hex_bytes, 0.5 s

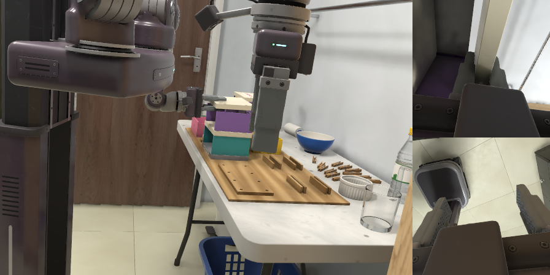R 83 102 496, 0 100 0, -8 0 -100, 94. L 75 196 1339, 98 -4 19, -3 -100 -2, 20. Base. Camera 1124, 3 23 97, 99 -11 0

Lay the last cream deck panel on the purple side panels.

7FB8027FF8008008000007FF7D482B800800800FFF800800800
